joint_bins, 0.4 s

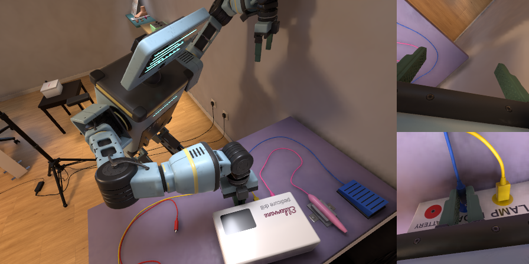R joints 138 27 -107 84 -86 82 -80, 610 -172 44, 11 -12 -99, 70 71 -1, 12. L joints 7 137 52 85 130 -105 32, 477 328 338, 0 0 -100, 0 100 0, 110. Torso joints 293. Base. Camera 728 -449 681, -47 54 -69, 82 55 -13

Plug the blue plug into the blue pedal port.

127 128 128 121 127 128 121 0 127 129 128 127 128 128 128 255 128 128 128 128
